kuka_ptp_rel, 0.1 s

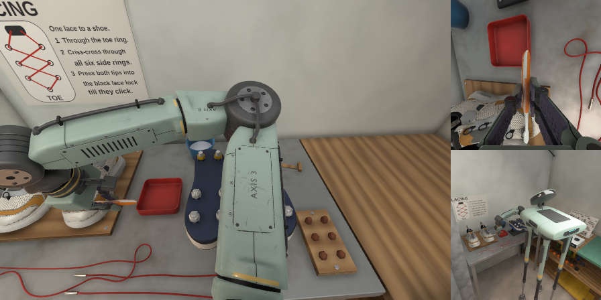R joints 6 111 -80 123 96 -98 20, 509 324 97, 35 -3 -94, -93 -12 -35, 12. Torso joints 599. Base. Head 6 40. Camera 241 9 519, 76 8 -64, 10 -99 0

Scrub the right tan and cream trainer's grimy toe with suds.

PTP_REL {A1 -0.12, A2 -0.02, A3 -0.08, A4 0.01, A5 -0.13, A6 -0.16, A7 -1.29}
GRIP(0.0)
